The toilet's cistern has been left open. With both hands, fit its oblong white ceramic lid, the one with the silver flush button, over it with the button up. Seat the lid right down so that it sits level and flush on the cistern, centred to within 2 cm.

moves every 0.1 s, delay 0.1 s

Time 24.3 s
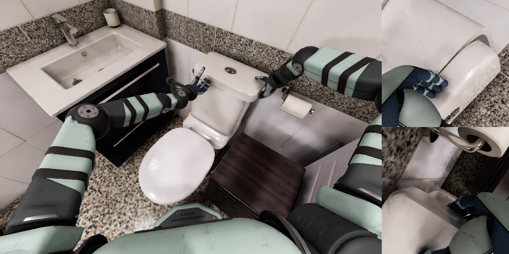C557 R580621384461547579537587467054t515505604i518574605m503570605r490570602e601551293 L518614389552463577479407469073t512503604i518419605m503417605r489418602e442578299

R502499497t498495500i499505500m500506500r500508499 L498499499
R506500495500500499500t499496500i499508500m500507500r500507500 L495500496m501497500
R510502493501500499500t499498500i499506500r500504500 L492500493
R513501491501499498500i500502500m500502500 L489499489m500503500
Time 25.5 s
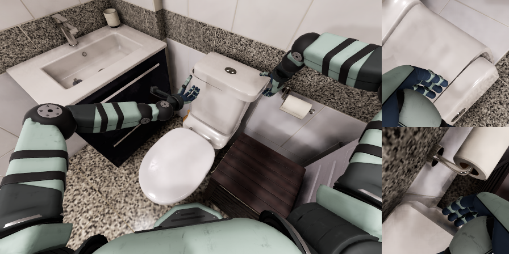C557 R584615381469558575553576463067t512499604i517579605m503579605r490579602e597545294 L503614375552463577479407469072t512503604i518419605m503418605r489418602e424573295

R487498508500499500500r499499500 L487499486
R485499510 L487500488
R485500510m499495501r499494501 L487501490
R485500509m499493501 L488501492
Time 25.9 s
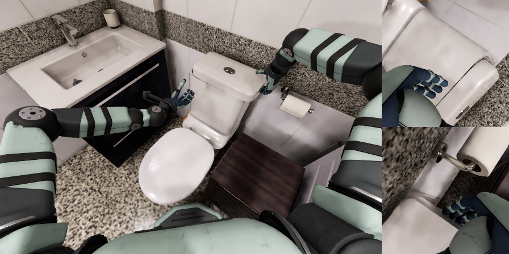C557 R580614385469560574555575462069t512499604i518579605m504583605r490583601e590545299 L497614369552463577479407469072t512503604i518419605m503418605r489418602e415572292

R489499506m499493501r499493501 L491499493
R493499504m499493501 L496498494
Rr499494501 L498499496
R496498502m500494500r499494501
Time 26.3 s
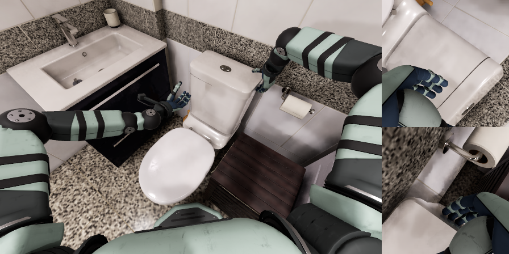C557 R578614387469560574555575462068t512499604i518579605m503580605r490581602e589545300 L494614367552463577479407469072t512503604i518419605m503418605r489418602e413572290

R495498502m500494500r499494501
Rm500494500
Rm500493500
Rr499494501
Rr499493501
L497500499
hold
Rr500493500
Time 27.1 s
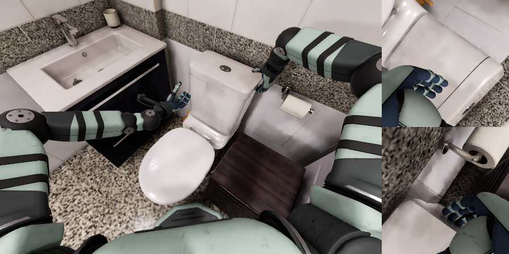C557 R578614387469560574555575462067t512499604i518579605m503579605r489580602e588545300 L494614367552463577479407469072t512503604i518419605m503418605r489418602e413572290

hold
Rm500493499
hold
hold
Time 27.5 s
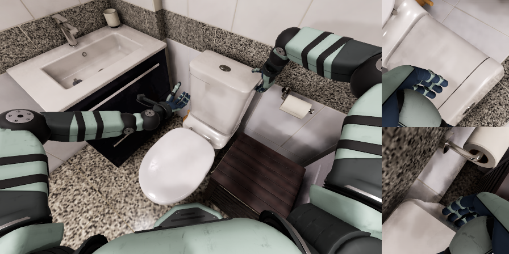C557 R578614387469560574555575462066t512499604i518579605m503577605r489578602e588545300 L494614366552463577479407469072t512503604i518419605m503418605r489418602e413572290

R499495497t500499500i500502500m500497500r500497501 L497499497t500502500i500497500m500498500r500497500
R501491492t500495500i500505500m500502500r500501501 L495499495t500506500i500494500m500495500r500494500
R500486483t500492500i500507500m500508501r500505501 L493499491t501507499i500493499m500493500r500492500
R498482474t500492499i500507499m500513500r500509500 L492499489
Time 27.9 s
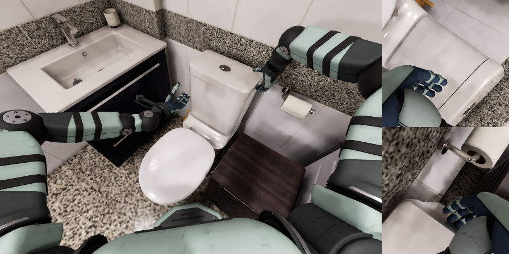C557 R578611383469559575554576463074t512495604i518584605m503579605r489579603e592543296 L492614364552463577479407469081t512508604i518413605m503413605r489412602e411572289

R491477466i500505499m500511500r500509499 L491499488
R484474462r500508499 L491499487t500501500
R480473461 L491499487
R480474462 L490500489
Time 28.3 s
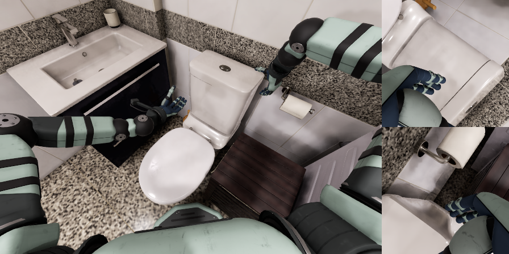C557 R572601368469558575554576464081t512490603i518589604m503589605r489589602e599536287 L488614359552463577479407469081t513511603i518411604m503411605r489409602e407571286

R483479468500500500500 L492500491
R488485476 L495499492
R494492487e498492494
R498497496
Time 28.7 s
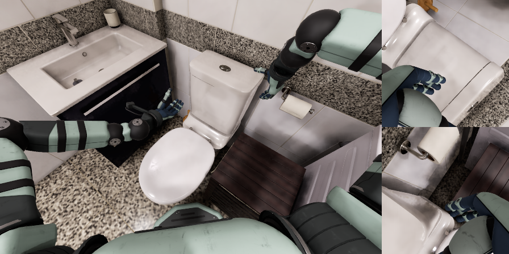C557 R567594358469558575554576464081t512490603i518589604m503590605r489590602e601532282 L486614357552463577479407469081t513511603i518411604m503411605r489409602e404571284

L500500499
hold
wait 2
R499499499
R498499499
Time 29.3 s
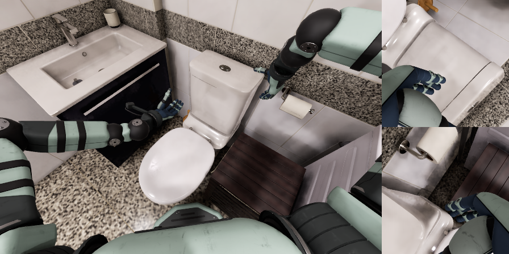C557 R567594358468558575554576464081t512490603i518589604m503590605r489590602e601531281 L486614357552463577479407469081t513511603i518411604m503411605r489409602e404571284

L500499499
hold
R500499498
hold
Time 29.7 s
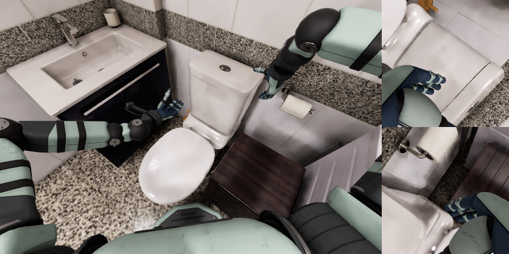C557 R567594357468558575554576464081t512490603i518589604m503590605r489590602e600531281 L486614357552463577479407469081t513511603i518411604m503411605r489409602e404571284

hold
hold
L500500499
hold
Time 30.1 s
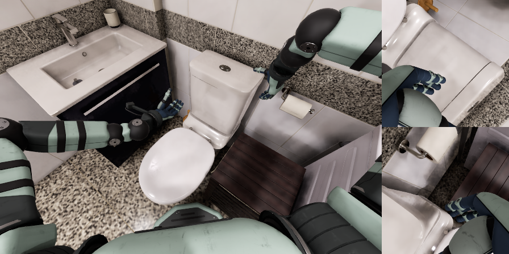C557 R567594357468558575554576464081t512490603i518589604m503590605r489590602e601531281 L486614357552463577479407469081t513511603i518411604m503411605r489409602e404571284

hold
hold
hold
hold
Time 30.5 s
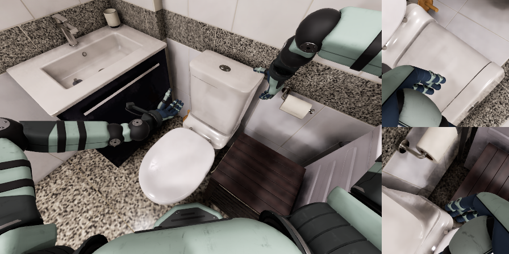C557 R567594357468558575554576464081t512490603i518589604m503590605r489590602e600531281 L486614357552463577479407469081t513511603i518411604m503411605r489409602e404571284

done
